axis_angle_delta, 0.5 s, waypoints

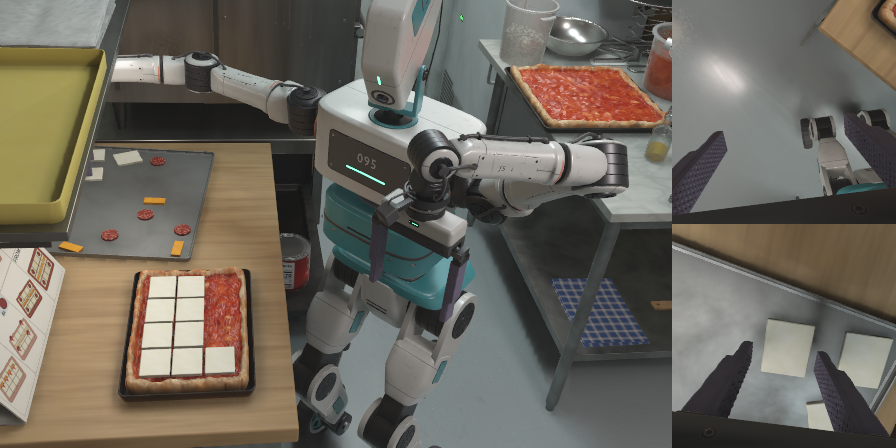R 303 -754 44, 0 1 -100, -63 -77 0, 68. L 407 287 303, 0 0 -100, 0 -100 0, 128. Base. Camera 1241 739 1114, -65 -48 -59, -63 77 7

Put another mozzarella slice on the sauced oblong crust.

right position: -0.1 -0.3 -1.2; rotation: -0.61 -0.59 -0.53 0.7; gripper: 6.5
left position: 0.0 0.0 0.0
